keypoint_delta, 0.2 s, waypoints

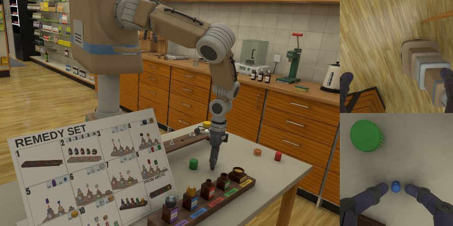R 204 528 948, 0 100 0, 33 0 94, 24, tips 0 -20 145, 0 20 146. L -107 129 1667, 0 100 0, 47 0 -88, 126, tips 0 75 146, 0 -74 147. Base. Camera 547, 2 33 94, 100 -6 0

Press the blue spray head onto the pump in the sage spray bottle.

R500503501502499506498499493t500503500i500496500 L500500500 B500500500
